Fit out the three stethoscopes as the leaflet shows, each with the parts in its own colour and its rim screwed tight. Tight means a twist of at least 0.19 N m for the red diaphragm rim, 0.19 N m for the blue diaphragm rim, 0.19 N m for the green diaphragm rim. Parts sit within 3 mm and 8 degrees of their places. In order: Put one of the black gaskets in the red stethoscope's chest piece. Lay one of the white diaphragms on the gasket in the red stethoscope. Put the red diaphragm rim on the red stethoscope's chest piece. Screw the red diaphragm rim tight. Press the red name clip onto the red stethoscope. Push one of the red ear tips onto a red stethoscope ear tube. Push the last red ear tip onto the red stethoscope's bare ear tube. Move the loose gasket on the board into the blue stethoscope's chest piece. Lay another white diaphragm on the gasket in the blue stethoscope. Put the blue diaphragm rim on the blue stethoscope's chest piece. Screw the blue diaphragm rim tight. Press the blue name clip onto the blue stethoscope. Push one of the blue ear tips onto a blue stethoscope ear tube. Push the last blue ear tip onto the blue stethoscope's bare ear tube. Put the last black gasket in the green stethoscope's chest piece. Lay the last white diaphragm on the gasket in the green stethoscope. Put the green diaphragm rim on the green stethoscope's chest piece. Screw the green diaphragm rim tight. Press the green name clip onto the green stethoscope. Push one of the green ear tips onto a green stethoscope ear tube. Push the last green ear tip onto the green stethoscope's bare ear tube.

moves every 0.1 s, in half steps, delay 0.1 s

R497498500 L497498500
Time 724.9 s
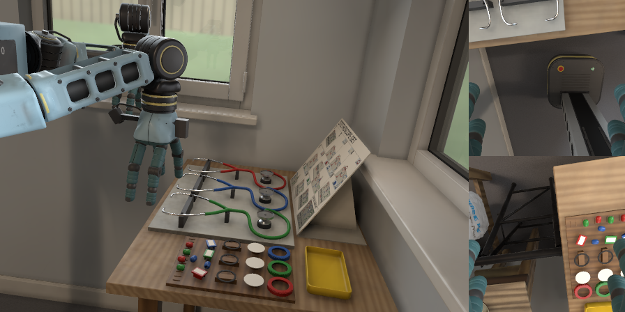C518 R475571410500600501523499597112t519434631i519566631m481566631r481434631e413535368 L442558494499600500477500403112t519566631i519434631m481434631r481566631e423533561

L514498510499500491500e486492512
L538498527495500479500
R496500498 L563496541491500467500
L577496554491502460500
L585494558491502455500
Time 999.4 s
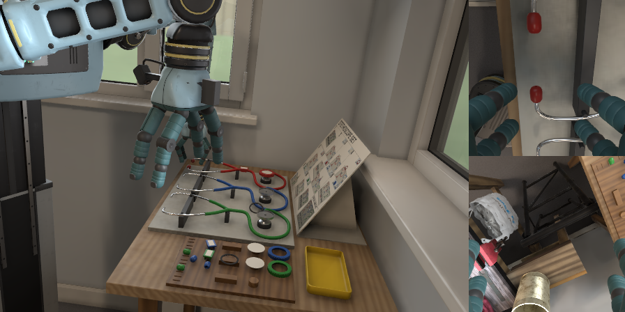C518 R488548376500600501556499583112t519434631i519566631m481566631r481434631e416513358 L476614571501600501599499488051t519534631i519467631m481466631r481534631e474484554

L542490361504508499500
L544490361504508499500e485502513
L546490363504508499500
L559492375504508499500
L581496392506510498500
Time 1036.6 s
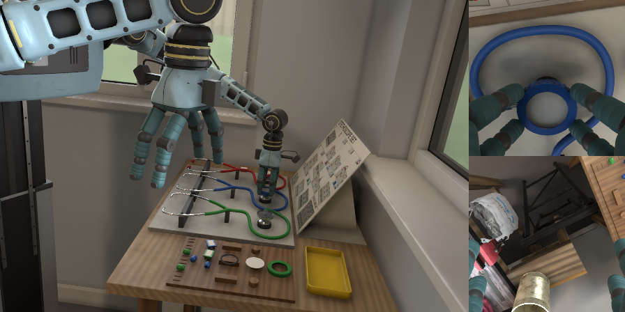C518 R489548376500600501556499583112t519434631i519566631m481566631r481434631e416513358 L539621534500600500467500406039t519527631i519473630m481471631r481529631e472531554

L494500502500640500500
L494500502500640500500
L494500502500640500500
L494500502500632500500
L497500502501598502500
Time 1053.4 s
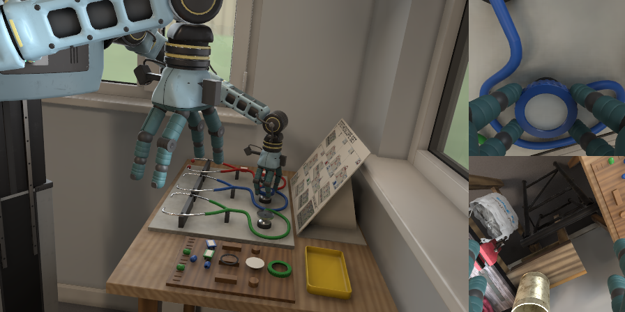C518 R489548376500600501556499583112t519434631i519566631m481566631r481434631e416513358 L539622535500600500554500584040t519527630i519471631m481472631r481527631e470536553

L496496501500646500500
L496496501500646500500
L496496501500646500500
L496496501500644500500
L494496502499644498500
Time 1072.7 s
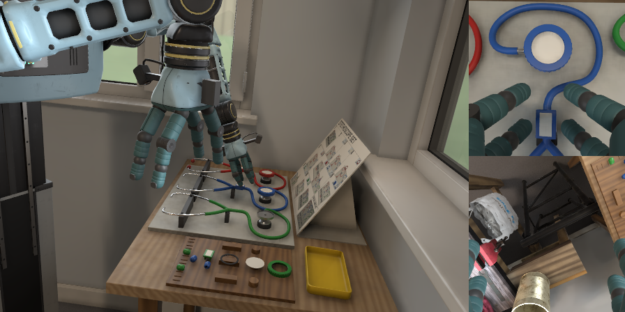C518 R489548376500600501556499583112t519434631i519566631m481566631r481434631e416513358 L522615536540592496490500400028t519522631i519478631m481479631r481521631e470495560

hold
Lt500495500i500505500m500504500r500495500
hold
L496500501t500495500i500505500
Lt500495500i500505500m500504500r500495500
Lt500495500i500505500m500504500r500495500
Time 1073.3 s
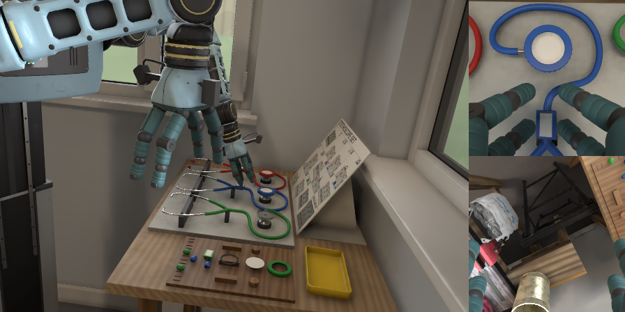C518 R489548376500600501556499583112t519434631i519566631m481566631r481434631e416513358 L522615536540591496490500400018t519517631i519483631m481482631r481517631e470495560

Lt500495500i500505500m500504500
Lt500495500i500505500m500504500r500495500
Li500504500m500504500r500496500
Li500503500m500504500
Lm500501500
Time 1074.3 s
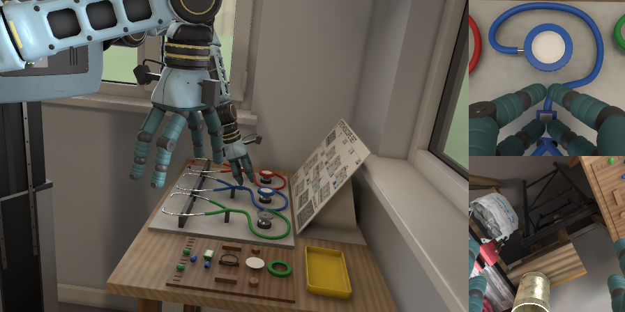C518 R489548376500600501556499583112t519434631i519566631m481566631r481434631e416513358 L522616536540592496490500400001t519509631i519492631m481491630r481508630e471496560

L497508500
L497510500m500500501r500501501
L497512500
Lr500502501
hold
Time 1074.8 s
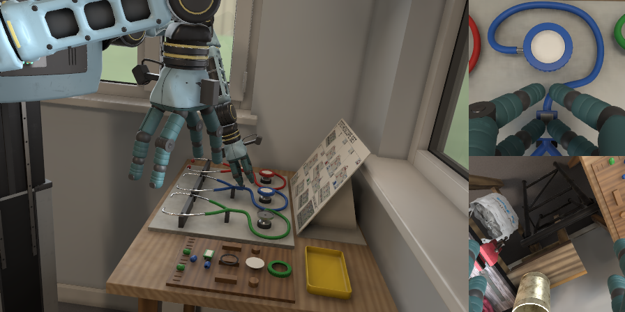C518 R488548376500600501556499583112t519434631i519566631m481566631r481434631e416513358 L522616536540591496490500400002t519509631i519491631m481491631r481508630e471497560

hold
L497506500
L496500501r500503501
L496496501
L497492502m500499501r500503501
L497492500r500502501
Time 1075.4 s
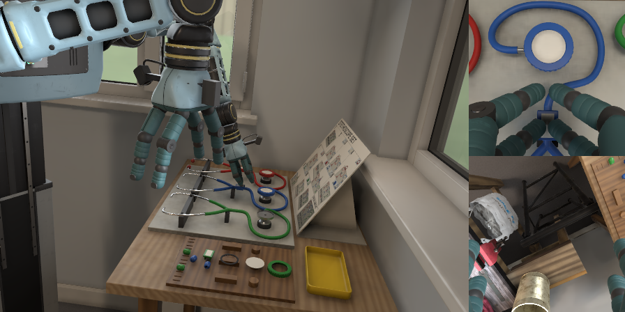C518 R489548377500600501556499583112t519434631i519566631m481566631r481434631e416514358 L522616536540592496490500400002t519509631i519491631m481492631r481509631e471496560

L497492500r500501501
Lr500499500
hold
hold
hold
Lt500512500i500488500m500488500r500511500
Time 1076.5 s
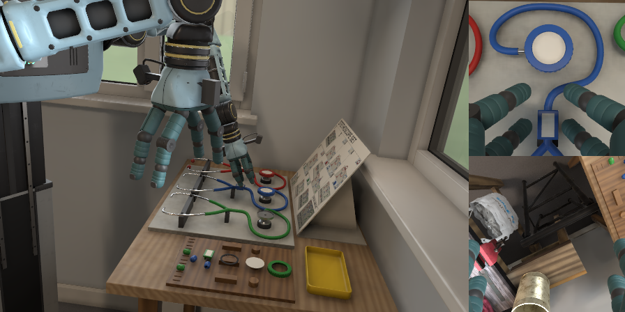C518 R489548376500600501556499583112t519434631i519566631m481566631r481434631e416513358 L523615536540591496490500400028t519522631i519478631m481478632r481523631e470495560

L497502500
L497510500
L497516500
L496520498
L496516498
hold
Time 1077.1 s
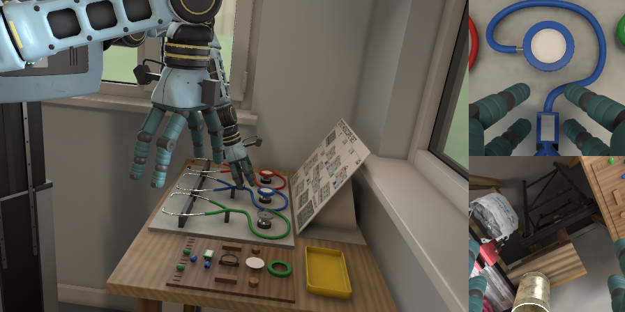C518 R489548376500600501556499583112t519434631i519566631m481566631r481434631e416513358 L523618536540592496490500400028t519522631i519478631m481478632r481523631e471498560

hold
hold
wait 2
Lt500495500i500505500m500505500r500494500
hold
Lt500499500i500501500m500502499r500498499
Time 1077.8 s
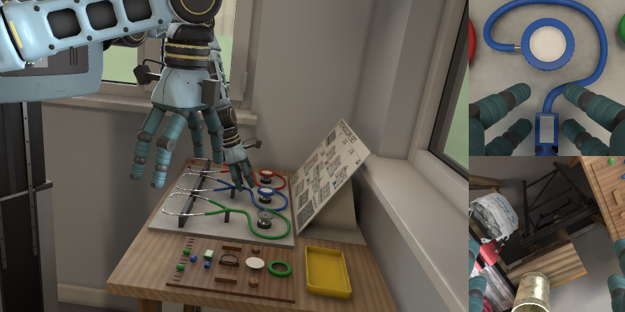C518 R489548376500600501556499583112t519434631i519566631m481566631r481434631e416513358 L523619536540592496490500400025t519520631i519480631m481479632r481521631e471499561

Lt500497499i500506498m500507498r500494498
Lt500497499r500494498
Li500505499
hold
hold
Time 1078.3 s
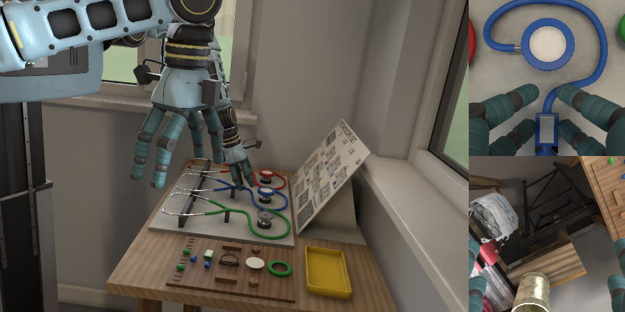C518 R489548376500600501556499583112t519434631i519566631m481566631r481434631e416513358 L523619536540592496490500400014t519516630i519486630m481483631r481518631e471499561

Lt500501501i500497501m500500501r500499500
hold
Li500497501m500501500
L496498501r500499500
hold
Lr500498500
Lm500502499
hold
Lr500497500
hold
L496496501
L496494501m500502499r500497499
L496490501
L496486501m500503499
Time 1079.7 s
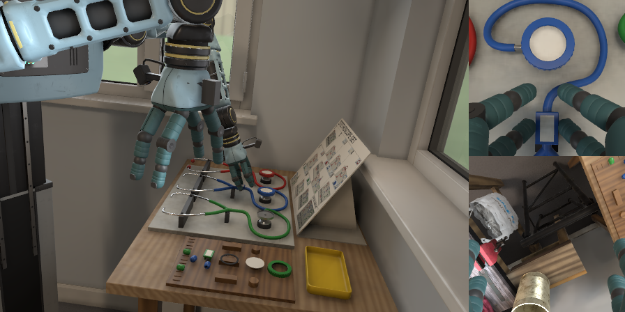C518 R489548376500600501556499583112t519434631i519566631m481566631r481434631e416513358 L522618536540592496490500400017t519517631i519483631m481482631r481518632e471499561

L496486501r500496498
hold
Lm500501500
Lm500499500
L497498500m500498501r500501501
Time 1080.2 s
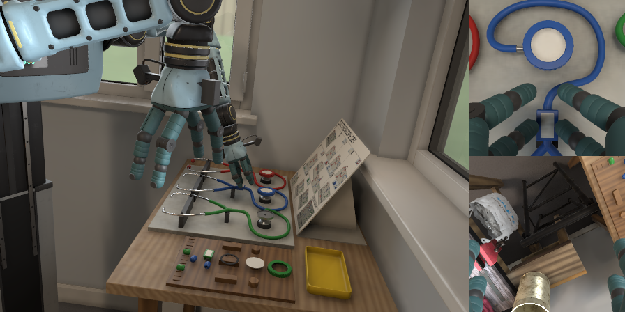C518 R489548376500600501556499583112t519434631i519566631m481566631r481434631e416513358 L522617536540591496490500400017t519517631i519483631m481484630r481515630e471497560

Lr500502501
hold
L497488495500496500500
L495470489500488500500
L490460468500476500500
L482464439500464497500
L474474414500454497500
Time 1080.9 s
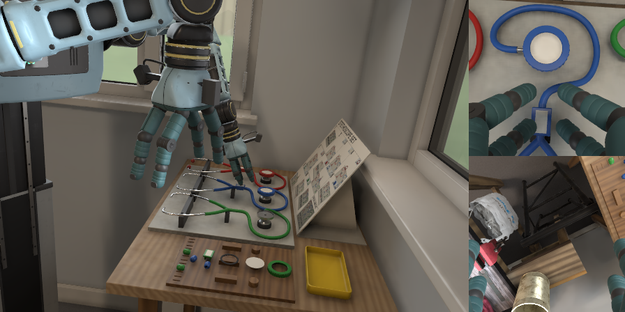C518 R489548377500600501556499583112t519434631i519566631m481566631r481434631e416513358 L522613534540591499498500400017t519517631i519483631m481483631r481517631e470495560

L471484396500450497500
L468488388502448499500
L467492386502448499500
L465494388500448497500
L465496388500450497500
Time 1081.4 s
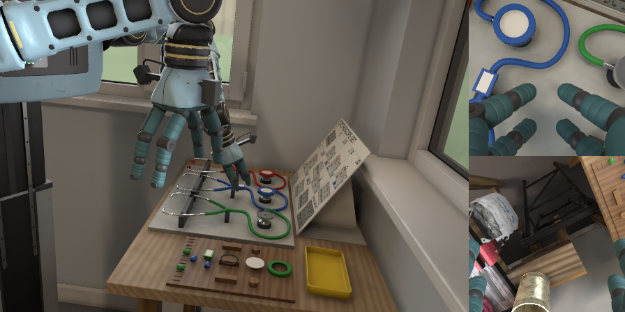C518 R489548376500600501556499583112t519434631i519566631m481566631r481434631e416513358 L516610514539591513531500405017t519517631i519483631m481483631r481517631e472506560

L462496387500450497500
L461494385502448496500
L463496382502448496500
L468502378503448498500e517634385
L472508373504448499500e526608367
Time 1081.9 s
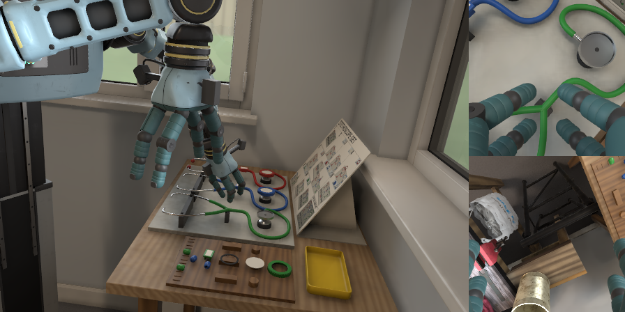C518 R489548376500600501556499583112t519434631i519566631m481566631r481434631e416513358 L510610493534590527562500422017t519517631i519483631m481483631r481517631e475533551

L474508369503448498500e537578354
L476508368503448498500e544550347
L479508366503450498500e545528344
L481508369503450498500e540508345
L482508373503450498500e535494348
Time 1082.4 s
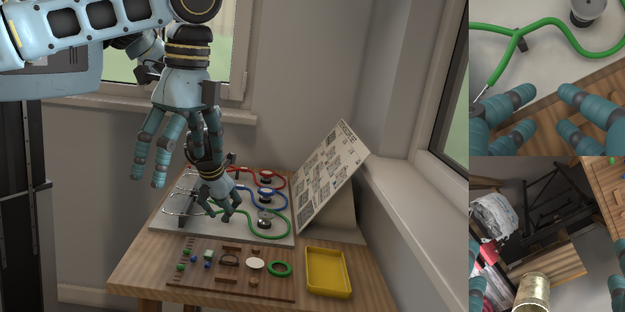C518 R489548376500600501556499583112t519434631i519566631m481566631r481434631e416513358 L505612468522589539586501449017t519517631i519483631m481483631r481517631e481549524

L481516382500452497500e524484356
L481532393500454497500e510484364
L484548414500462497500
L488556440499474498500
L490548465
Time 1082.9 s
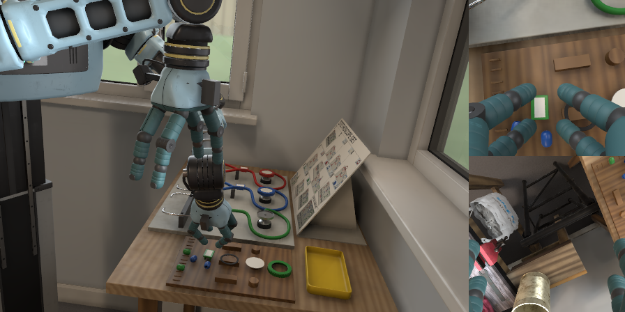C518 R488548376500600501556499583112t519434631i519566631m481566631r481434631e416513358 L501618447510588547597501477017t519517631i519483631m481483631r481517631e485548496

L493532483497494500500
hold
hold
hold
hold
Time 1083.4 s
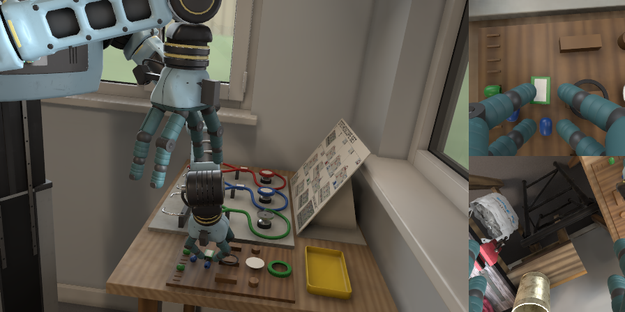C518 R488548376500600501556499583112t519434631i519566631m481566631r481434631e416513358 L500623444508588546598501481017t519517631i519483631m481483631r481517631e482549489

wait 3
L500500503
hold
hold
L498504501500498500500
L497510500500496500500
L497516500
L497518500
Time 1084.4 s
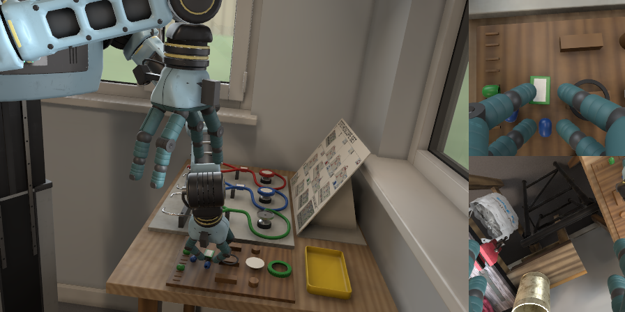C518 R488548376500600501556499583112t519434631i519566631m481566631r481434631e416513358 L500625444508588546598501482017t519517631i519483631m481483631r481517631e482549489

L497514502
L497510502
L497506502499500498500
L497502500
hold
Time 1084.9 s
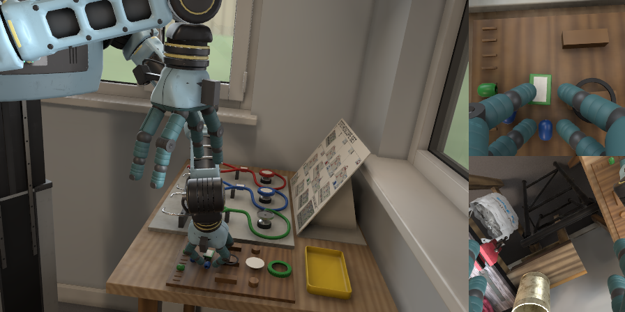C518 R488548376500600501556499583112t519434631i519566631m481566631r481434631e416513358 L500627444508588546599500483017t519517631i519483631m481483631r481517631e481550488

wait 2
L497500500t500496500i500504500m500504500r500496500
L497502500t500498499i500503499m500504499r500496499
Lt500498499i500503499m500504499
Lt500498499i500503499m500504499r500497499
hold
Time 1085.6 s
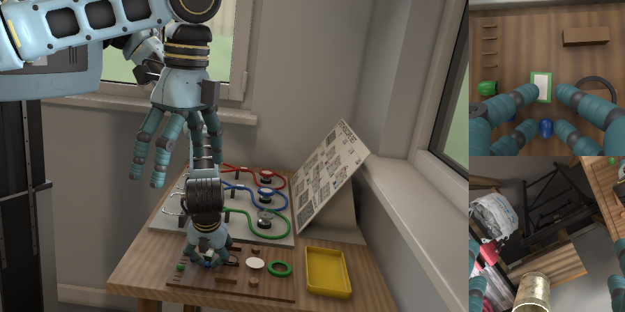C518 R488548376500600501556499583112t519434631i519566631m481566631r481434631e416513358 L500627444508588546599500483012t519514630i519486630m481485631r481513631e481550487

hold
L498494501
L497486502
L497468507
L496448515
L491434546500498500500e536472558
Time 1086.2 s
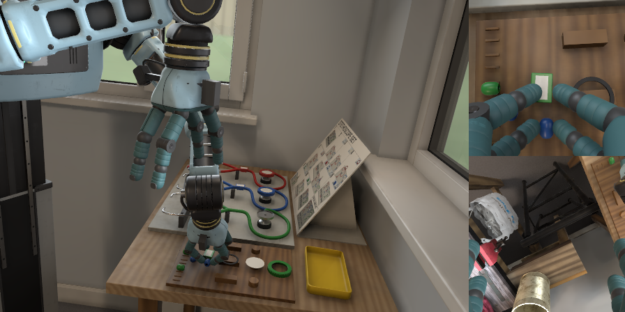C518 R489548376500600501556499583112t519434631i519566631m481566631r481434631e416513358 L500625444508589546599500483008t519512630i519488630m481486631r481513631e481550488

L484428578e546460587
L476432605501496502500e549448608
L468440622
L463458628
L458476632504496502500
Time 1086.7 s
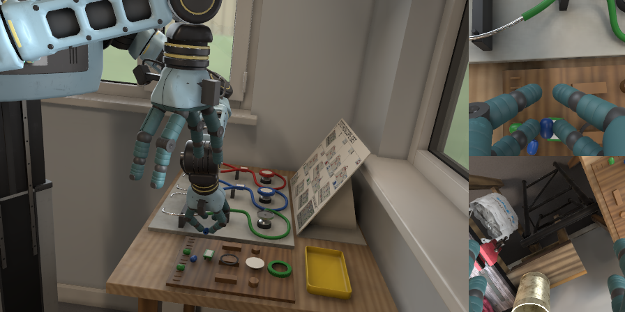C518 R489548376500600501556499583112t519434631i519566631m481566631r481434631e416513358 L496612460508589545599499484008t519512630i519488630m481487631r481513631e489543505

L454490637
L454496640503496500500
L451500639501496502500
L450500638501496502500
L448500639501496502500
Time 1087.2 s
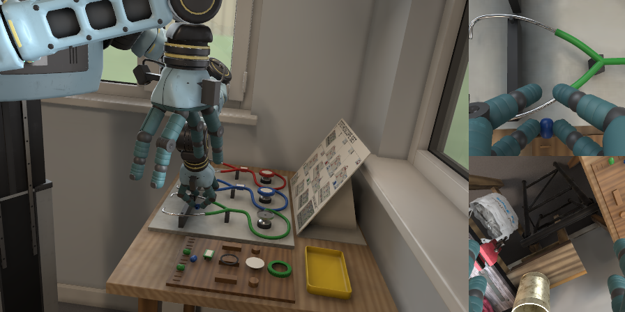C518 R488548376500600501556499583112t519434631i519566631m481566631r481434631e416513358 L488611486507589545599499486008t519512630i519488630m481487631r481513631e487536530

L448498639503496500500
L452498637503496500500
L452496634
L452496634501496502500
L451498632501496502500
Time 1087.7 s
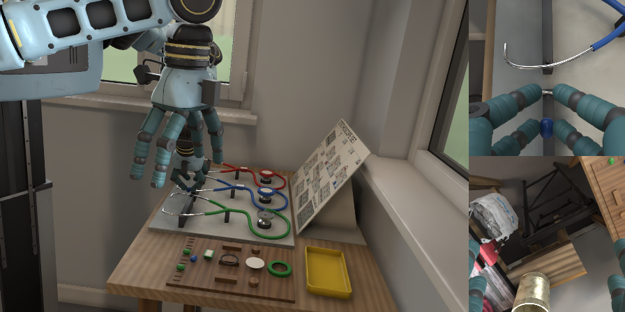C518 R489548376500600501556499583112t519434631i519566631m481566631r481434631e416513358 L479611513506589546599499488008t519512630i519488630m481487631r481513631e479524551

L451506629
L454516623
L461526601
L470530575
L481524545
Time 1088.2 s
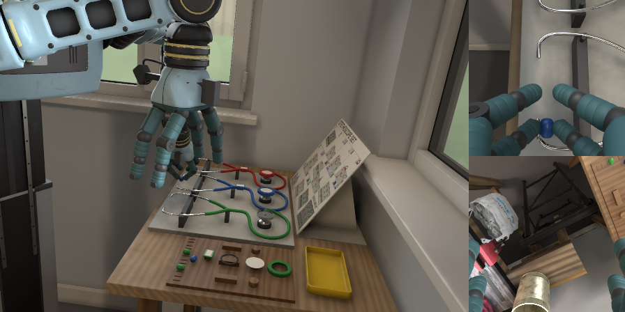C518 R488548377500600501556499583112t519434631i519566631m481566631r481434631e416513358 L471614537505589546599500490008t519512630i519488630m481487631r481513631e470508562

hold
hold
hold
hold
hold
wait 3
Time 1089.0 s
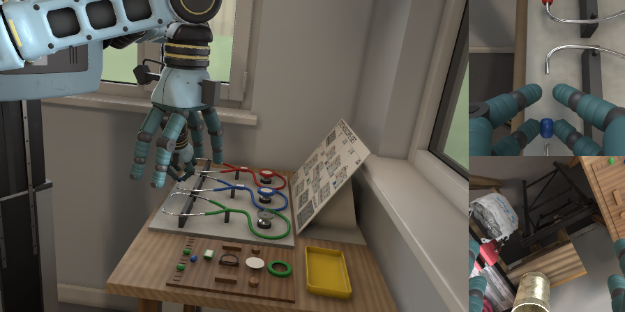C518 R489548376500600501556499583112t519434631i519566631m481566631r481434631e416513358 L470616541505588546599500490008t519512630i519488630m481487631r481513630e469507562

L498500497
hold
hold
L497498500
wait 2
L498506497
L497512495
L497514492
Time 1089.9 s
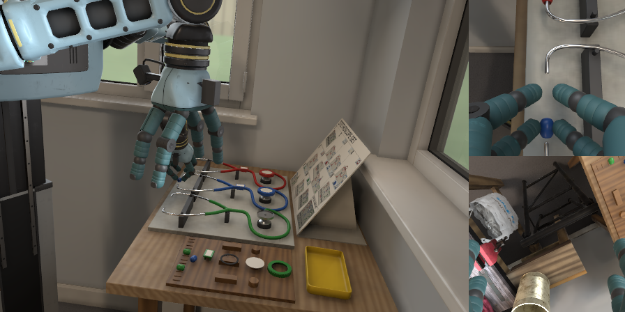C518 R489548376500600501556499583112t519434631i519566631m481566631r481434631e416513358 L470616541505588546599500490008t519512630i519488630m481487631r481513630e469508562

L497512492
L497508492
L497504492
L497502492
L497500492
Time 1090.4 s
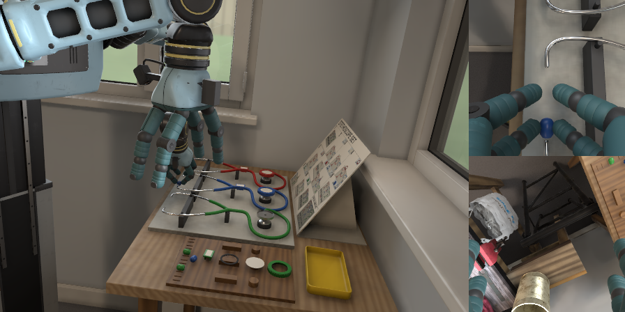C518 R489548376500600501556499583112t519434631i519566631m481566631r481434631e416513358 L470619539505588547599500490008t519512630i519488630m481487631r481513630e470510561

hold
hold
hold
hold
L499498498
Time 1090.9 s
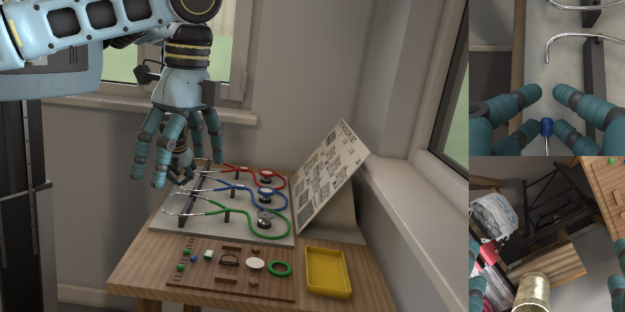C518 R489548377500600501556499583112t519434631i519566631m481566631r481434631e416513358 L470619538505588546599500490008t519512630i519488630m481487631r481513630e470511561

L499496498
hold
Lm500502499
hold
hold
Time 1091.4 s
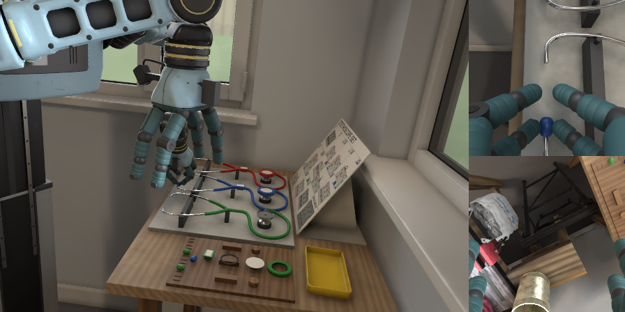C518 R489548376500600501556499583112t519434631i519566631m481566631r481434631e416513358 L470619538505588546599500490008t519512630i519488630m481487631r481513630e470511561

hold
hold
Lt500501501i500499501m500501500r500499500
L497500500t500503501i500497501m500498500r500502500
L496504501t500504501i500496501m500497501r500504501
L495508503m500497501
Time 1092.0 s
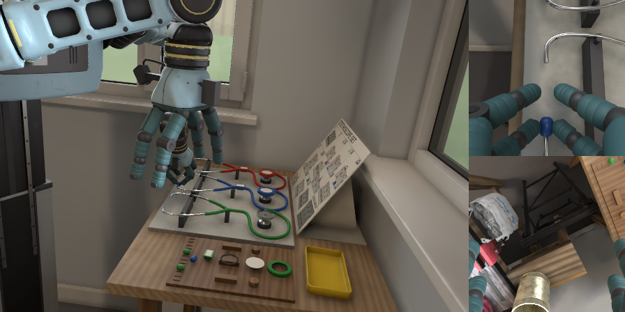C518 R489548376500600501556499583112t519434631i519566631m481566631r481434631e416513358 L470619538505588546599500490011t519514631i519487630m481486631r481513631e470511561

hold
L497504502r500501500
Lm500499500
hold
hold
Lt500495500i500504500m500506500r500495500
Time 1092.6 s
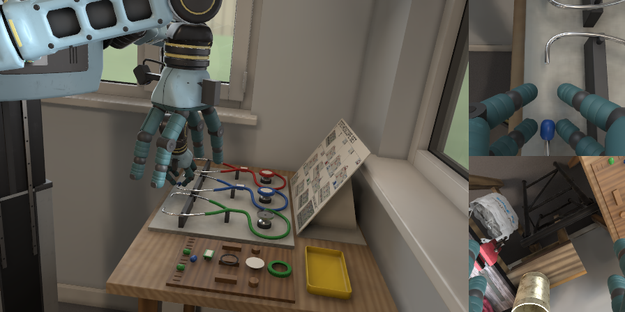C518 R489548376500600501556499583112t519434631i519566631m481566631r481434631e416513358 L470620539505588546599500490016t519516631i519484631m481484631r481516631e470512561

hold
L499500498t500495500i500504500r500495500
Lt500495500i500504500m500501499r500500499
Lt500495500i500504500r500500499
Lt500495500i500504500
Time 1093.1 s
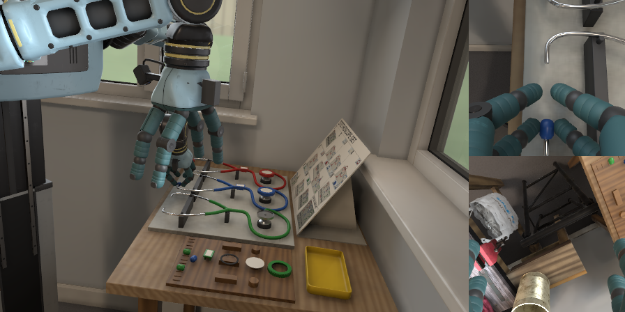C518 R489548376500600501556499583112t519434631i519566631m481566631r481434631e416513358 L470620539505588546599500490005t519510631i519489631m481486632r481514631e470512561

Lt500495500i500504500
Li500504500
Lt500499500i500501500
Lt500493496i500511495m500512495r500488496
Lt500484491i500524486m500525487r500475488
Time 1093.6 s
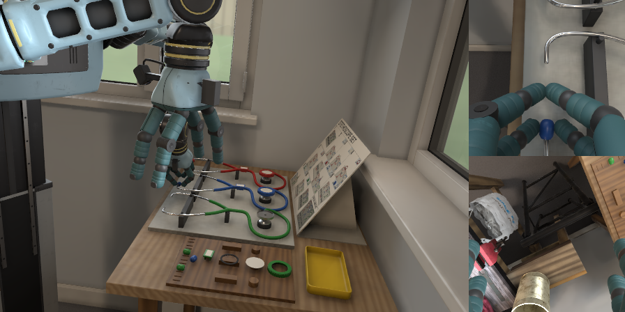C518 R489548376500600501556499583112t519434631i519566631m481566631r481434631e416513358 L470620539505588546599500490000t519506632i519492631m481486631r481515631e470512561

Lt500477484i500534474m500536476r500464477
Lt500477484i500535473m500537475r500464475
hold
Lm500536475
hold
L498498497
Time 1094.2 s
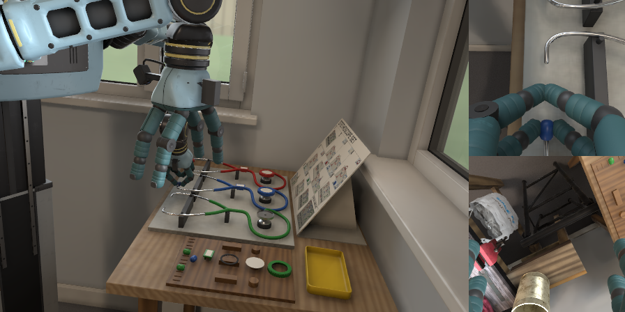C518 R489548376500600501556499583112t519434631i519566631m481566631r481434631e416513358 L470620539505588546599500490000t519503629i519494630m481489630r481512630e470512561

L497498495
L496498491
L496498488
L495500486
L497500485
L496500483
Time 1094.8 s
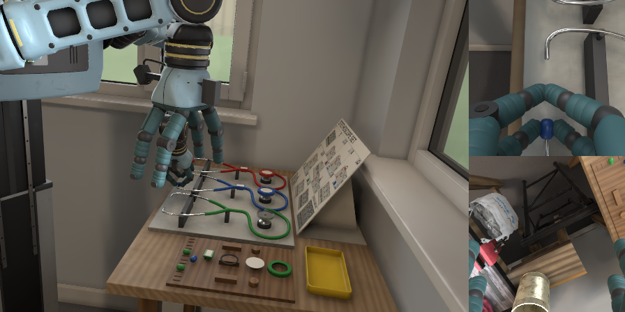C518 R489548377500600501556499583112t519434631i519566631m481566631r481434631e416513358 L470620538505588547599500490000t519503629i519494630m481489630r481512630e471513561

L496498483
L496498483
hold
hold
hold
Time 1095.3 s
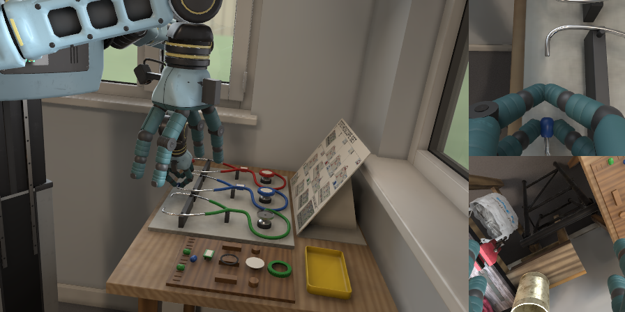C518 R489548377500600501556499583112t519434631i519566631m481566631r481434631e416513358 L469620537505588547599500490000t519503629i519494630m481489630r481512630e471514560

hold
hold
hold
L498500501
L498498504
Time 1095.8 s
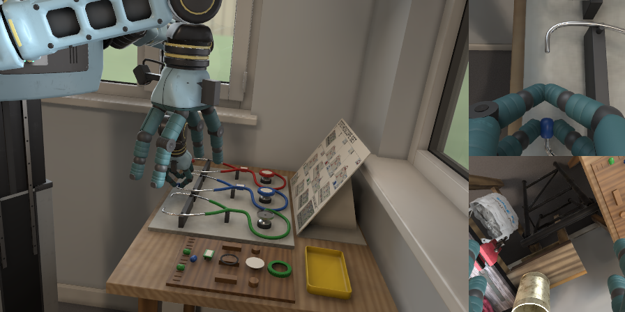C518 R488548377500600501556499583112t519434631i519566631m481566631r481434631e416513358 L469620536505588547599500490000t519503629i519494630m481489630r481512630e471514560

L498498504
hold
hold
hold
hold
hold
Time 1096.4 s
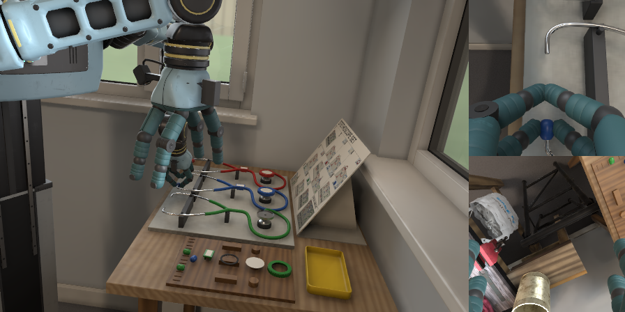C518 R488548376500600501556499583112t519434631i519566631m481566631r481434631e416513358 L469620536505589546599500490000t519503629i519494630m481489630r481512630e471513560

Lt500481487i500531477m500533478r500468479
Lt500493495i500516490m500519490r500481490
Lt500508501i500497499m500501499r500498499
Lt500513502i500489501m500495501r500505501
Lm500494501r500505501
L498500501m500495501r500505501
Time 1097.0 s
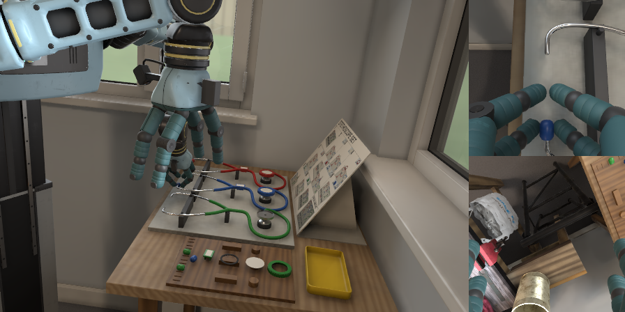C518 R489548376500600501556499583112t519434631i519566631m481566631r481434631e416513358 L469620536505588546599500490007t519512631i519489630m481486631r481514631e471513560

Lm500497500r500503500
Lm500499500r500501500
L499486498497500500500
L499464498494500499500m500501500
L504448485488500501500
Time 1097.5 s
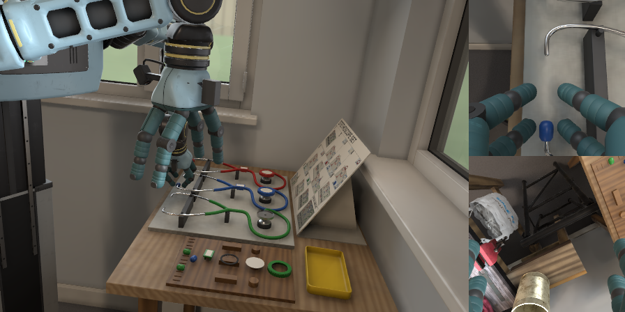C518 R489548376500600501556499583112t519434631i519566631m481566631r481434631e416513358 L470619537505589546599500490017t519517631i519483631m481482631r481518631e471513561

L510444459481504504500
L520454427473508504500
L529470399469510505500
L535482383469512505500
L540490372467512506500
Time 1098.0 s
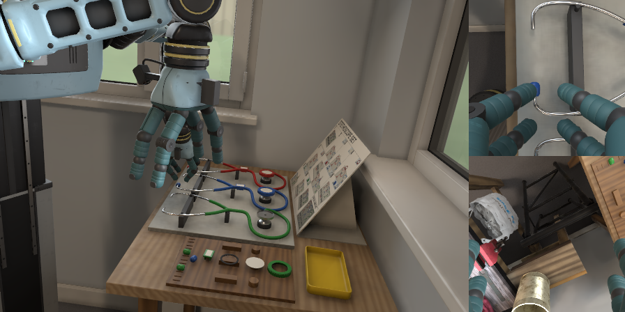C518 R488548376500600501556499583112t519434631i519566631m481566631r481434631e416513358 L473611525504595532599501486017t519517631i519483631m481483631r481518631e469506563

L540494369467512506500
L542492368466514504500
L542492368466514504500
L542494368466514504500
L537498369463514506500
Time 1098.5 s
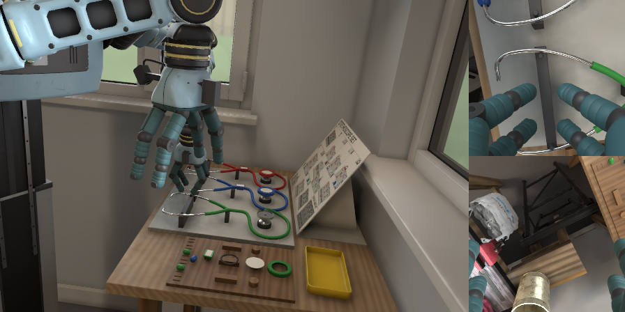C518 R489548376500600501556499583112t519434631i519566631m481566631r481434631e416513358 L481610499502599511597501477017t519517631i519483631m481483631r481518631e474514558

L527504368460514509500
L520510369459514511500e534542454
L515514368458514513500
L515518368458514513500
L514520366458514513500
